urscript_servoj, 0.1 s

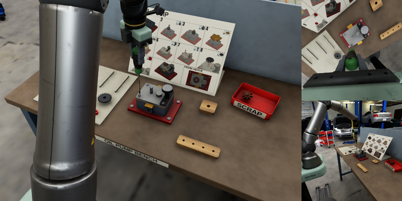R joints -11 26 4 91 -2 63 -136, 563 128 254, 1 0 -100, -48 -88 0, 33. Torso joints 587. Camera -47 -217 741, 64 31 -70, 43 -90 -1
servoj([-0.1893, 0.4480, 0.0694, 1.5843, -0.0376, 1.1060, -2.3757])
rq_move(179)
set_torso([0.587])

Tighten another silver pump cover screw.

servoj([-0.1531, 0.4538, 0.1175, 1.5923, -0.0597, 1.0934, -2.7187])
rq_move(253)
